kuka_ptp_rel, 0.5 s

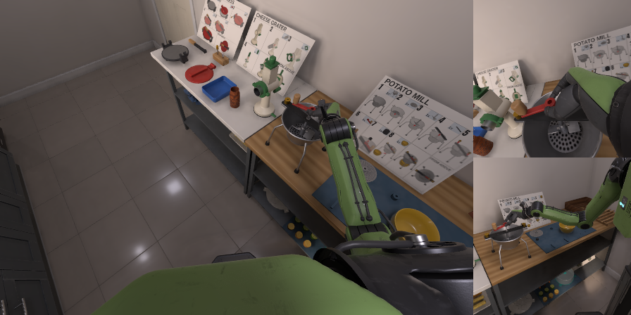R joints 10 27 101 -55 94, 619 -344 1107, 72 30 -62, 40 -92 2, 9, tips 16 31 124, 15 65 125, 7 44 65, -10 37 62. Torso joints 893. Base. Camera 118 -7 1633, 52 -5 -85, -10 -99 0

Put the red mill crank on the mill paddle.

PTP_REL {A1 -0.87, A2 -0.15, A3 -1.23, A4 2.05, A5 1.27}
GRIP(0.0)
